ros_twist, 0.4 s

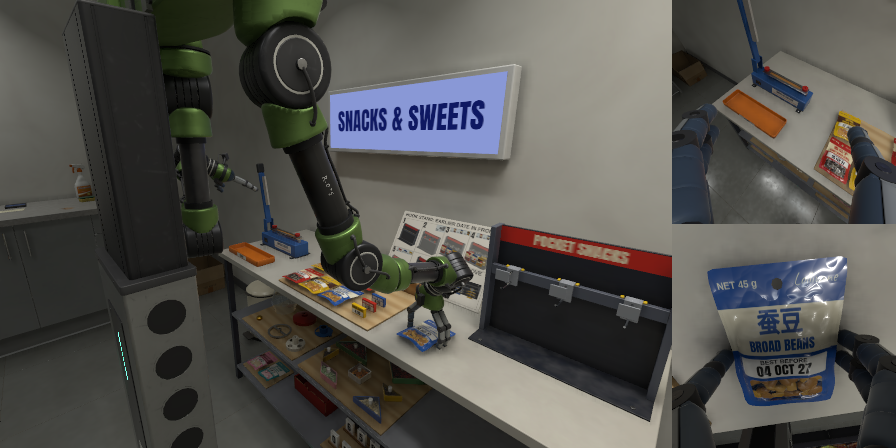R 531 -247 15, -6 0 -100, -15 -99 1, 102, tips 0 -60 145, 12 59 146, -12 59 146. L 340 499 390, 71 41 -57, 50 -87 0, 126, tips 0 75 145, 12 -74 147, -12 -74 147. Base. Camera -250 -698 591, 66 71 -26, 73 -68 -1

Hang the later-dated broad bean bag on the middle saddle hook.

right_twist: {linear: {x: 0.000, y: 0.000, z: 0.000}, angular: {x: 0.00, y: 0.00, z: 0.00}}
right_gripper: {position: 0.085}
right_thumb: {thumb_x: 0.000, thumb_y: 0.011, thumb_z: -0.001}
right_index: {index_x: 0.000, index_y: -0.003, index_z: 0.000}
right_middle: {middle_x: 0.000, middle_y: -0.015, middle_z: 0.000}
left_twist: {linear: {x: 0.000, y: 0.000, z: 0.000}, angular: {x: 0.00, y: 0.00, z: 0.00}}
left_gripper: {position: 0.126}
left_thumb: {thumb_x: 0.000, thumb_y: 0.000, thumb_z: 0.000}
left_index: {index_x: 0.000, index_y: 0.000, index_z: 0.000}
left_middle: {middle_x: 0.000, middle_y: 0.000, middle_z: 0.000}
cmd_vel: {linear: {x: 0.000, y: 0.000}, angular: {z: 0.000}}
